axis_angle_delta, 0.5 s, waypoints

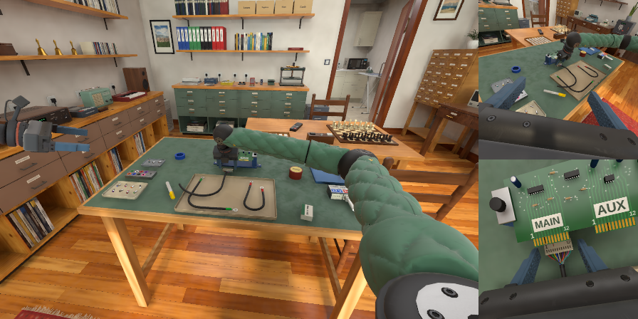R 884 -481 34, 28 -24 -93, -65 -76 0, 66. L 878 27 291, 5 -94 -34, -100 -2 -8, 110. Camera 140 -53 528, 73 -49 -47, -55 -83 0

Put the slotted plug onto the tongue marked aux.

right position: 0.4 -0.3 -2.2; rotation: 0.65 0.76 -0.03 6.9
left position: 0.0 0.0 0.0
